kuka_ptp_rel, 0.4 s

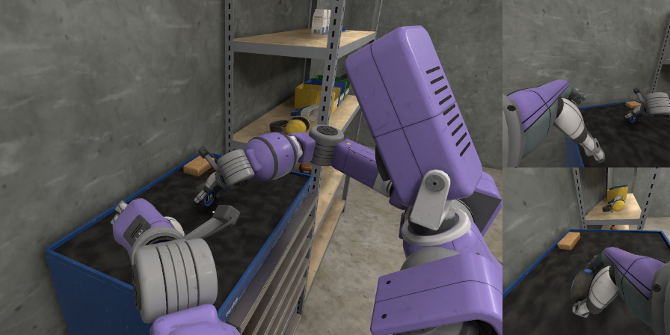R joints 129 29 -93 95 50 -105 161, 648 -148 1010, 63 11 -77, 6 -99 -8, 65, tips 16 7 124, 21 86 126, 4 87 125, -13 87 122. L joints 80 72 -11 120 94 -58 47, 493 205 1171, 22 -70 -68, -93 5 -35, 96, tips 15 12 123, 21 -106 124, 4 -106 125, -13 -107 122. Torso joints 358. Camera 191 549 1497, 37 -82 -44, -90 -43 3

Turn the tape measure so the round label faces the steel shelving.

R: PTP_REL {A1 1.18, A2 7.71, A3 1.03, A4 6.25, A5 -0.23, A6 10.78, A7 -12.12}
R: GRIP(49.5)
R: SET_thumb({thumb_x -0.8, thumb_y 0.4, thumb_z 0.9})
